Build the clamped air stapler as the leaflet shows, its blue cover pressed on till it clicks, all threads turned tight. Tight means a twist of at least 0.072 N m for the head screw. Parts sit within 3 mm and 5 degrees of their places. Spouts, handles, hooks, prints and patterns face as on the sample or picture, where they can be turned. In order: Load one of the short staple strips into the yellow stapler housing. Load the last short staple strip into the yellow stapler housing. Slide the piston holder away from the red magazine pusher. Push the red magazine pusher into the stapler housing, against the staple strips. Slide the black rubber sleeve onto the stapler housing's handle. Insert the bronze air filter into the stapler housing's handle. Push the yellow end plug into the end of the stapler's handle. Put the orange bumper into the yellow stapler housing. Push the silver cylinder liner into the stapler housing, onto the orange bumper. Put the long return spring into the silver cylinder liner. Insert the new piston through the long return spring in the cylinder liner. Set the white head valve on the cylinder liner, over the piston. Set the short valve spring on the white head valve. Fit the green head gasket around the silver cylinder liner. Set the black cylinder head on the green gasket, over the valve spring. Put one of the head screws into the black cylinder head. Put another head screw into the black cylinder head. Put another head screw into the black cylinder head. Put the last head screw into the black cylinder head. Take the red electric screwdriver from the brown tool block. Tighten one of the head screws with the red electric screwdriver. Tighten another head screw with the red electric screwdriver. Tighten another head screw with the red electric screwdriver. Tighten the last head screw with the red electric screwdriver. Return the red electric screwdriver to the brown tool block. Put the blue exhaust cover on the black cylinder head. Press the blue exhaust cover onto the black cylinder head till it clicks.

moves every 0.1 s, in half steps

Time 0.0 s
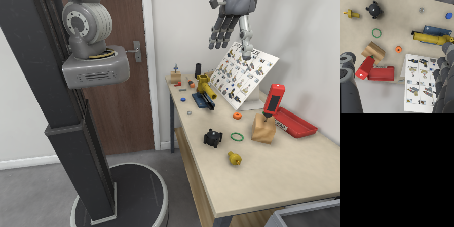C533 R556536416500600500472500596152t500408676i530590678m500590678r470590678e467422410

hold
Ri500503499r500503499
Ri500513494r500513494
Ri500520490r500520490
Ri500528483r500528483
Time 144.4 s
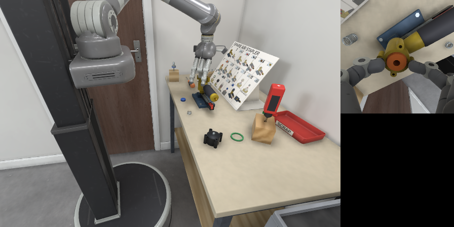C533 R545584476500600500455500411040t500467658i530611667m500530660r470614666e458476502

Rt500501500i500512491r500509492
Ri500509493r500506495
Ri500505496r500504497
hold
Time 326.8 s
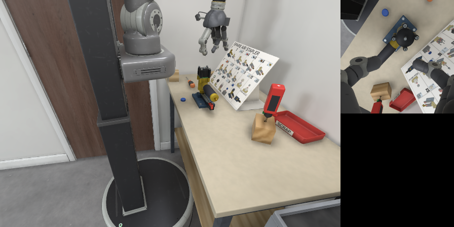C533 R549551466493600503570503572056t500459665i530622659m500538666r470617663e486417432

R542498438495538498500r500503497
R544500433497536497500
R545500430497536497500r500505496
R547502429497536497500
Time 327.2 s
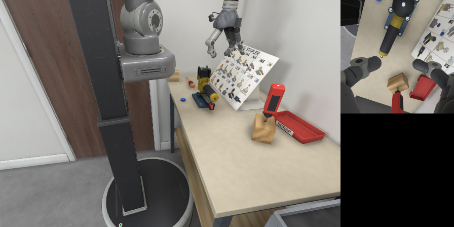C533 R559550451495600502587503549056t500459664i530622659m500538666r470617664e489417432

R548504427495536498500
R549504424495536498500r500505496
R551506424496536495500r500505496
R552506421498536494500e538510526
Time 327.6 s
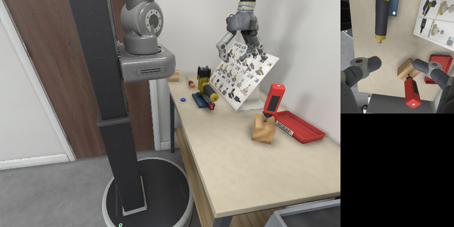C533 R570552434497600501597502522056t500459664i530622659m500538666r470623658e495419435

R552506421499536496500e543514528
R553506423497536497500r500502498
R552508421497538497500
R552508419499538496500
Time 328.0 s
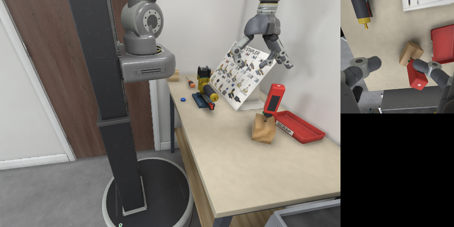C533 R582553417499600500600501494056t500459664i530622659m500538666r470623659e507423441

R552508419498536494500
R552508421498536494500
R548506427499534496500
R542506438499528496500
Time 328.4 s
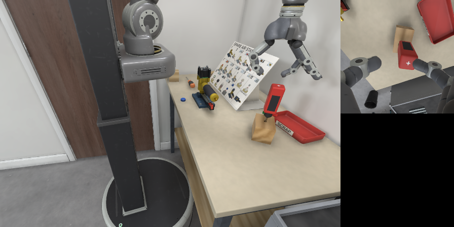C533 R593555400501600499595499468056t500459664i530622659m500538666r470623659e520428441

R529504454499520496500
R519502471499514498500
R509500486
hold
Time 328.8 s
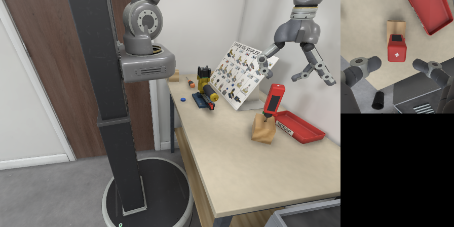C533 R597555394502600499591498459056t500459664i530622659m500538666r470623659e526432441

R500500500499500498500
hold
hold
R500518500
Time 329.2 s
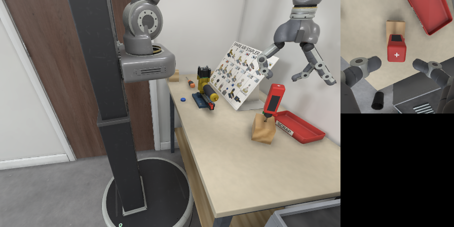C533 R597556395503600499591497459056t500459664i530622659m500538666r470623659e526431441

R500538500
R500554500
R502560499e536526505
R502552499
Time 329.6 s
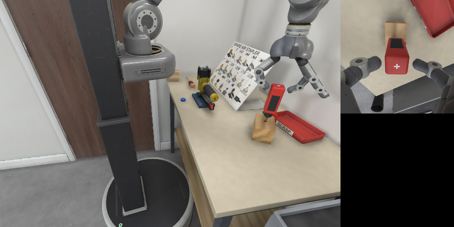C533 R597568394502600499591498459056t500459664i530622659m500538666r470623659e532436441

R500540500
R498532501
R499526498
R500524500
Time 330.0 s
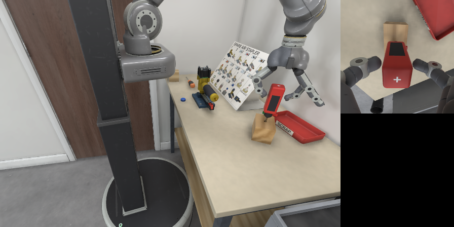C533 R597575394502600499591497459056t500459664i530622659m500538666r470623659e537439441

R500520500
R500512500
hold
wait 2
Rt500505494i500503497m500495494r500502498
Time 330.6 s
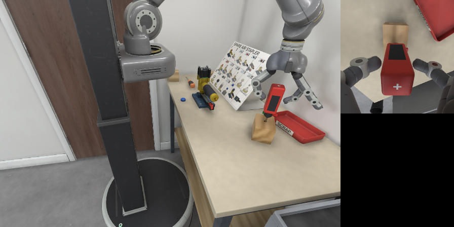C533 R597577394503600499591497459056t500459664i530622659m500538666r470623659e538440441

hold
Rm500496495
Ri500503497m500496499
Rm500495500
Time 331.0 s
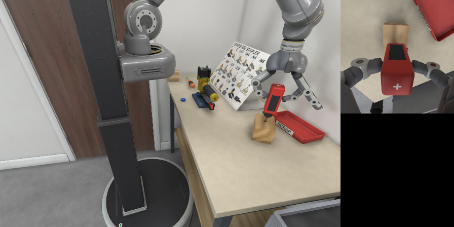C533 R597577394503600499591497459044t500464657i530621660m500532660r470622659e538440441

Rt500501500m500495500
Rt500502501m500495500
Rt500503501m500495500
Rt500499501m500499499
Rt500508497i500502498m500484492r500500499
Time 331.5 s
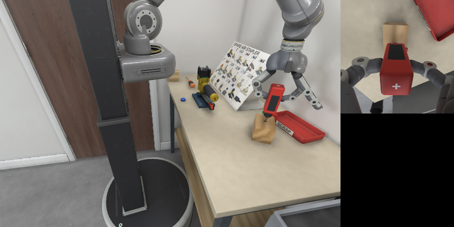C533 R597577394503600499591497459039t500465658i530621661m500528660r470622659e538440441

Rt500519492i500499501m500469481r500497502
Rt500527487i500495504m500461473r500494505
Ri500493505m500463475r500494505
Rt500528486i500492506m500460474r500495503
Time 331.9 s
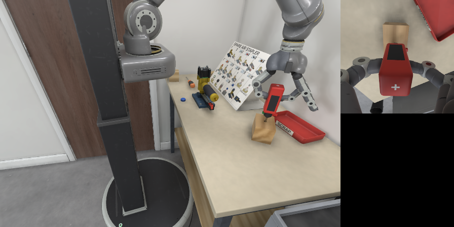C533 R597577394502600499591497459035t500467657i530614666m500525659r470613667e539441441

Ri500492505r500496503
Ri500492505m500460473r500496502
Ri500493504r500494504
R498492501i500493504r500496503
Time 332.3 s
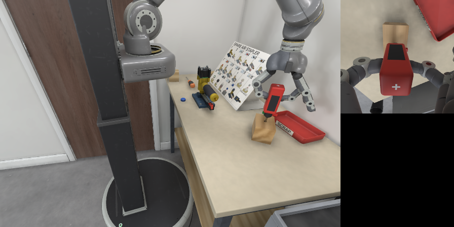C533 R597577394503600499591497459035t500467657i530605671m500525659r470607671e539440441

R498482501i500493504r500495503
R500474500i500494503r500498501
R500470500t500527485i500496502r500500499
R500468500i500497501r500499500
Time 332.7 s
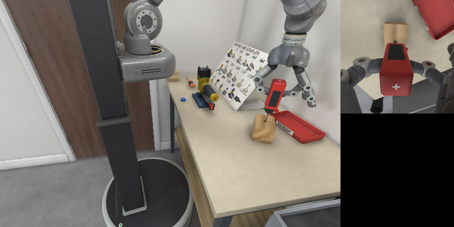C533 R597572394503600499591497459035t500468657i530599675m500525659r470604672e536438441

R500470500i500497501r500497502
R500472500i500497501r500494503
R500474500
R500472500i500499501r500498501
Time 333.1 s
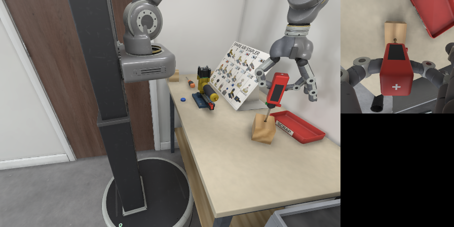C533 R597566395503600499591497459035t500468657i530595676m500525659r470598675e532436441

R500472500r500498501
R500472500
R500470500
R497462503
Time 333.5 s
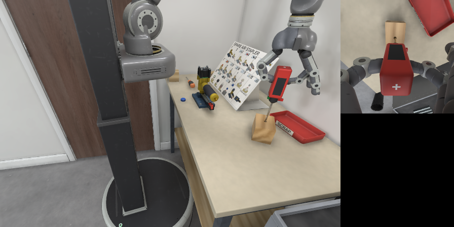C533 R597559395503600499591497459035t500468657i530595677m500525659r470597676e529433441

R494450511500502500500
R485440527500506500500e454476514
R472436550501512502500
R464438571501514502500
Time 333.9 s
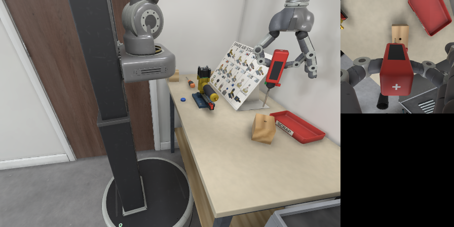C533 R594548401503600499589497455035t500468657i530595677m500525659r470597676e518428443

R458444579500514500500
R454450585500512500500
R453456588501512502500
R452460590501512502500
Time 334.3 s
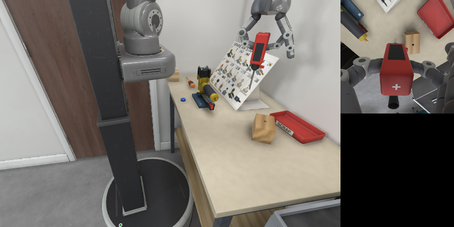C533 R583536421503600499584496445035t500468657i530595677m500525659r470597676e498420439

R452462590499512503500
R450464591501510502500
R453468592501510502500
R451470593501512504500
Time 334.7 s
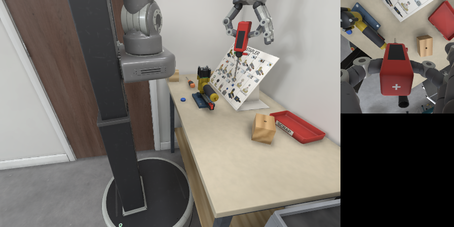C533 R572529441503600498579496438035t500468657i530595677m500525659r470597676e484417423

R452470595501512502500
R451472593501510502500
R451476593501510502500
R451480593501512502500
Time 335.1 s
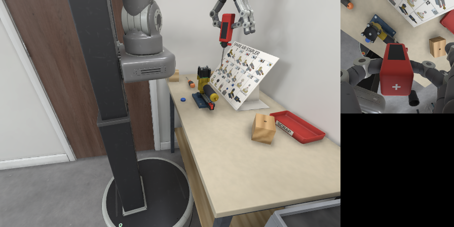C533 R561524461502600497573497432035t500468657i530595677m500525659r470597676e481417417

R450484595503514501500
R453492588503514501500
R459504576501514502500
R471516557501512502500
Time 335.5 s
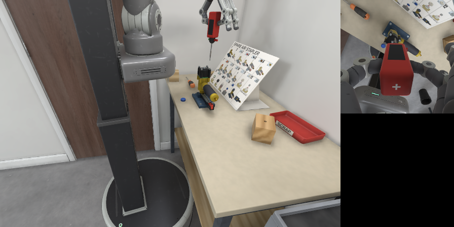C533 R552523480502600497565497424035t500468657i530595677m500525659r470597676e481417421

R486524529502508499500
R494522507
R499510498
hold
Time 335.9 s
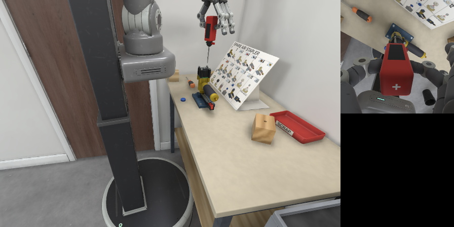C533 R550527482502600498563497422035t500468657i530595677m500525659r470597676e482416424

hold
hold
R499506498501500502500
R499514498499500503500
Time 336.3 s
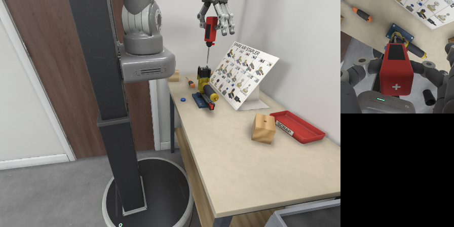C533 R550528482501600498563498422035t500468657i530595677m500525659r470597676e482416424

R502516499
R501510502i500500499m500459474r500499500
R500506500
R499508498
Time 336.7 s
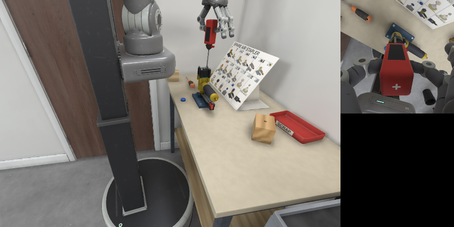C533 R551531482501600497563497422035t500468657i530594676m500526660r470596676e483417427

R499512498t500527484r500498500
R500516500
R500516500500500500500
Rt500526487m500458472
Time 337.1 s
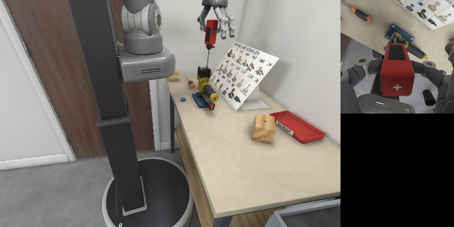C533 R551531482502600498563497422035t500468656i530595676m500526659r470594676e483416427

hold
hold
hold
hold
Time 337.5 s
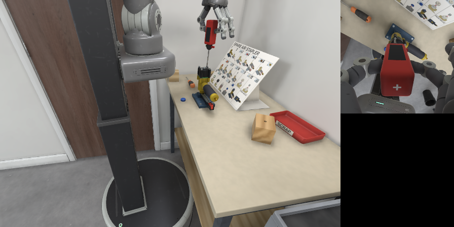C533 R551531482502600498563497422035t500468657i530595676m500526659r470594676e483417427

R497514499
R497514499
hold
hold
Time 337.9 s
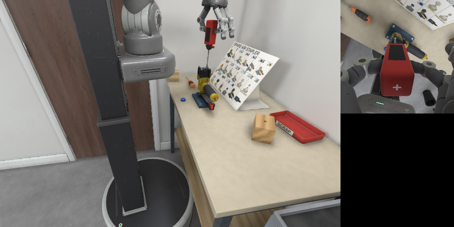C533 R551532482502600498563497422035t500468657i530595676m500526659r470594676e483417427

hold
hold
hold
hold
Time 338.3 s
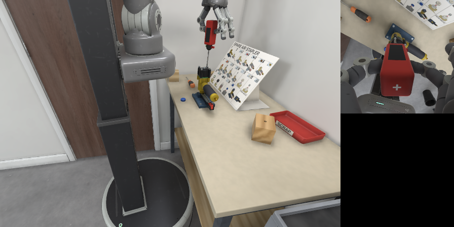C533 R551532482502600498563497422035t500468657i530595676m500526659r470594676e483417427

hold
hold
hold
hold
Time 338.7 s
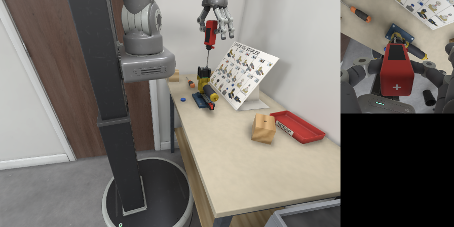C533 R551532482502600498563497422035t500468657i530595676m500526659r470594676e483417427

hold
hold
hold
hold
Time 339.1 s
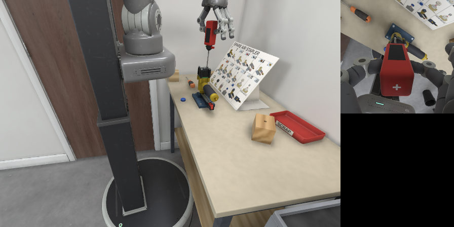C533 R551532482502600498563497423035t500468657i530595676m500526659r470594676e483417427

hold
hold
hold
hold
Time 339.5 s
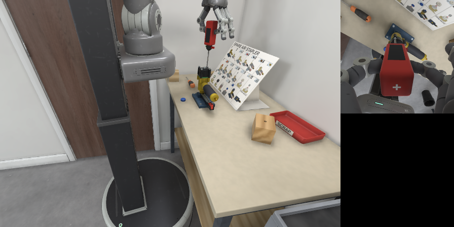C533 R551532482502600498564497423035t500468657i530595676m500526659r470594676e483417427

hold
hold
hold
hold
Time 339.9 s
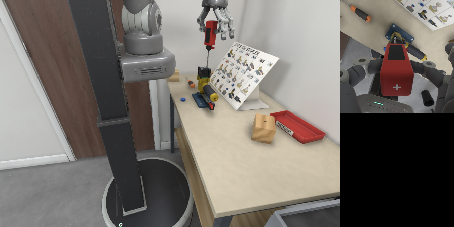C533 R551532482502600498565497424035t500468657i530595676m500526659r470594676e483417427

hold
hold
hold
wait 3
R499502498500500500500
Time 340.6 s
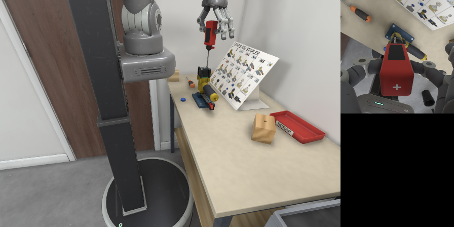C533 R551532482502600498564497423035t500468657i530595676m500526659r470594676e483417427

R499494498500498500500
R500482500500498500500
R497470497
R486474480e494500457
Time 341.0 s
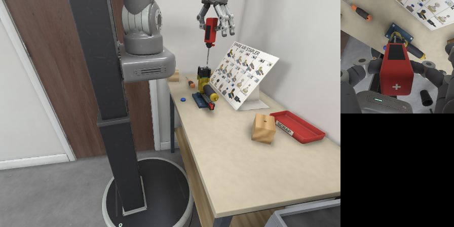C533 R550528481502600498566497425035t500468657i530595676m500525660r470594676e482417425

R473486464e491502439
R467492455501502502500e488504432
R466496453
R473498464498502501500
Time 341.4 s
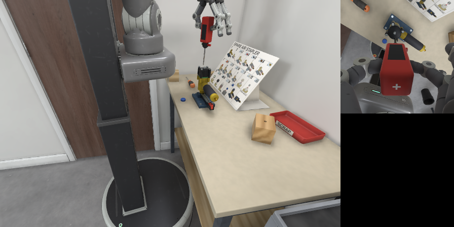C533 R543527471501600498565498424035t500468657i530595676m500525660r470594676e479417410

R481498475
R491500488
hold
hold
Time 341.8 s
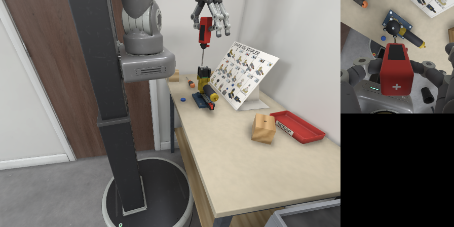C533 R541527469501600497564497424035t500468657i530595676m500525660r470594676e478418406

hold
R500506500
R500514500
R500514500
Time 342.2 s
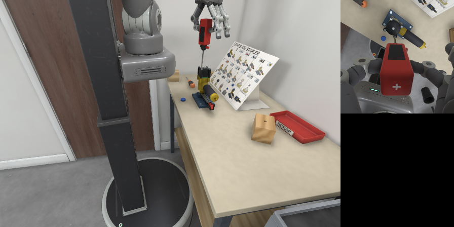C533 R541529469501600497564497424035t500468657i530595676m500525660r470594676e478418407

R500510500501500497500
R500506500
R500506500
R500510500
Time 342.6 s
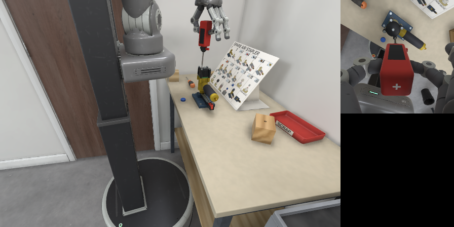C533 R542531469502600498564497424035t500468657i530595676m500526659r470594676e478418408

R498516501
R497516499
hold
hold
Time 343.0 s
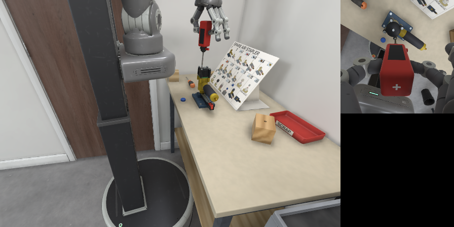C533 R541531469503600498564497424035t500468657i530595676m500526659r470594676e478418408

hold
R499514498
hold
hold
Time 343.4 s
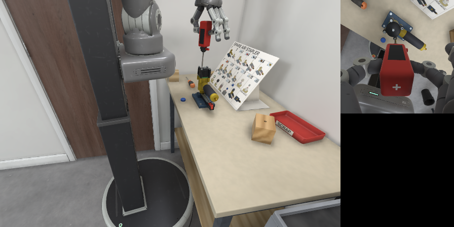C533 R541531469503600498564497424035t500468657i530595676m500526659r470594676e478418408

hold
hold
hold
hold
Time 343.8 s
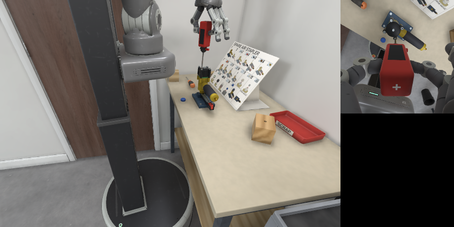C533 R541532469502600498564497424035t500468657i530595676m500526659r470594676e478418408

hold
hold
hold
hold
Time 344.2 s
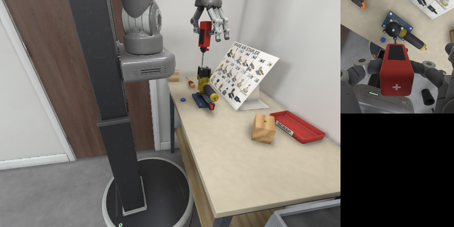C533 R541532469502600498564497424035t500468657i530595676m500526659r470594676e478418408

hold
hold
hold
hold
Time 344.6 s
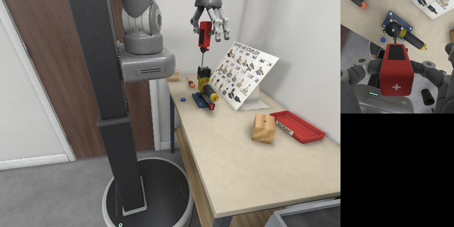C533 R541532469502600498564497424035t500468657i530595676m500526659r470594676e478418408

hold
hold
hold
hold
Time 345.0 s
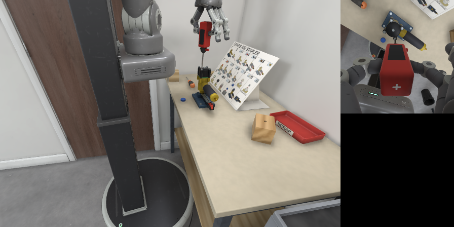C533 R541532469502600498565497424035t500468657i530595676m500526659r470594676e478418408

hold
hold
hold
hold
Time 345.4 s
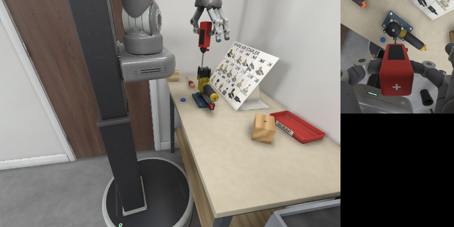C533 R541532469502600498566497425035t500468657i530595676m500526659r470594676e478418408

hold
hold
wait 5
R499502498498502501500
R499492498498498501500
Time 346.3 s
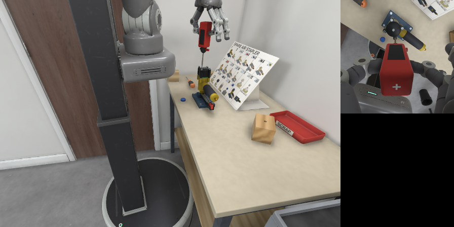C533 R541532469502600497567496426035t500468657i530595676m500525660r470594676e478418408

R502478499
R509466501
R530468505
R549490509500502500500
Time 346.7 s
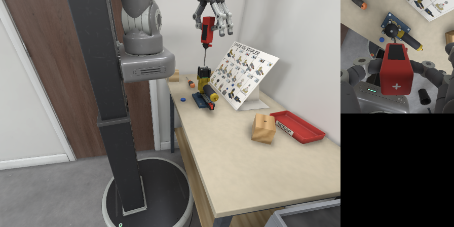C533 R546527470502600497567497426034t500468658i530595676m500525660r470594676e478418409

R549500510
R535500506500502500500
R517496500
hold
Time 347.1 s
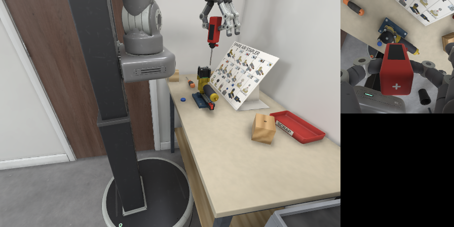C533 R552527471502600497566497425034t500468658i530595676m500525660r470594676e481417417

hold
hold
R497508499
R497516499
R500514500
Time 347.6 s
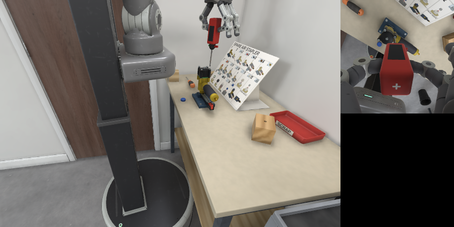C533 R552529471502600497566496425034t500468658i530595676m500525660r470594676e481417418

R500510500
R499508498
R499508498
R500512500
